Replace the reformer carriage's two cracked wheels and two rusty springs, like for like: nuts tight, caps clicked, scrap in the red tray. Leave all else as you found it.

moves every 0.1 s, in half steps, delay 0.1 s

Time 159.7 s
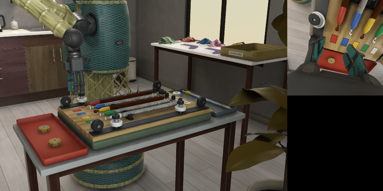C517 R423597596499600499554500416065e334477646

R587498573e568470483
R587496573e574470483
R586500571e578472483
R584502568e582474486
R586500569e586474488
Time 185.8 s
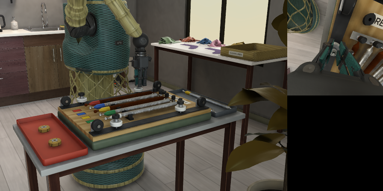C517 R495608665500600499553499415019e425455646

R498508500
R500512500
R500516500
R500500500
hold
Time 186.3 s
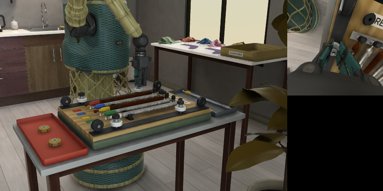C517 R495608665500600499553499415019e425455647

hold
hold
hold
hold
R500500500
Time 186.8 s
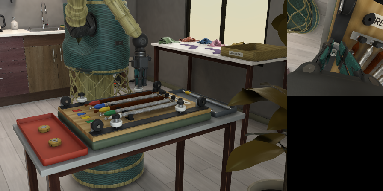C517 R495608665501600499553499415019e424455647

R496502500
R498504500
R504502500
R506500501
R502500498
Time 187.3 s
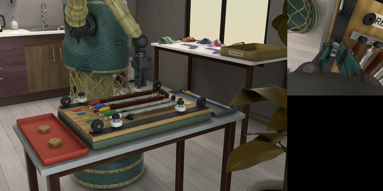C517 R495609665500600500553499415019e425455647

R500498498
R500498502
R500500504
R500504502
R500508498
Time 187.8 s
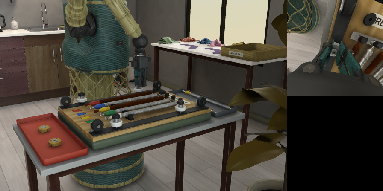C517 R495609666501600499553499415019e425455647

R500508498
R500506500
hold
hold
R502502500500500500514
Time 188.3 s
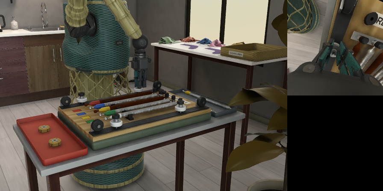C517 R495610665501600499553499415019e426455647

hold
hold
hold
R500490502
R500470502
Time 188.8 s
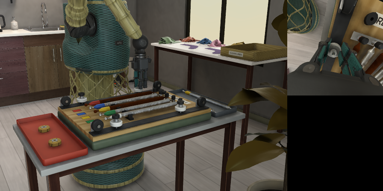C517 R495610665501600499553499415033e427455647

R504456500500500500513e464488499
R512456499e468492497
R530468497e496498502
R559486496
R581498496
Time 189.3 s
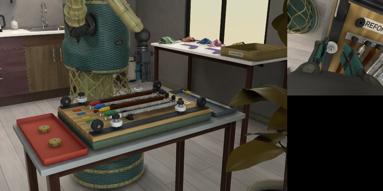C517 R500601665501600499553499415046e421453647

R599502496502500502500
R599502496
R585506496e557532497
R562514498
R534526497
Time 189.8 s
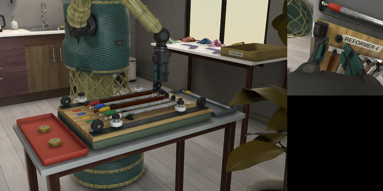C517 R524602664499600500553501415046e438460647

R514530497
hold
hold
hold
R500500502
